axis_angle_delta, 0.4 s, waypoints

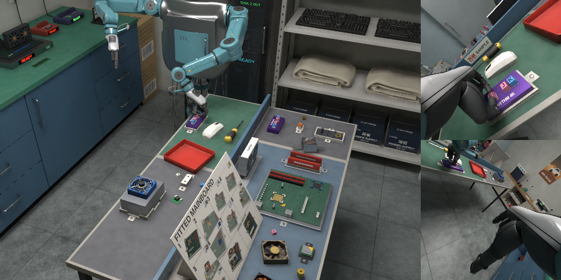R 406 -310 1012, 0 1 -100, 90 43 0, 72, tips 15 -12 123, 15 106 124, 6 44 74. L 549 190 872, 1 0 -100, -3 -100 0, 4, tips 17 -33 106, 19 -60 107, 7 -45 63. Base. Camera 2210 803 1987, -77 -26 -58, -32 95 1

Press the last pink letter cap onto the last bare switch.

right position: 0.1 0.0 0.0; gripper: 7.2; thumb: 0.0 0.1 0.0; index: 0.0 0.0 0.0; middle: 0.0 0.0 0.0
left position: 0.0 0.1 -0.2; rotation: -0.35 0.43 -0.83 0.7; gripper: 1.0; thumb: 0.0 0.4 0.0; index: 0.0 -0.4 0.0; middle: 0.0 0.0 0.0
base: 0.0 0.0 0.0
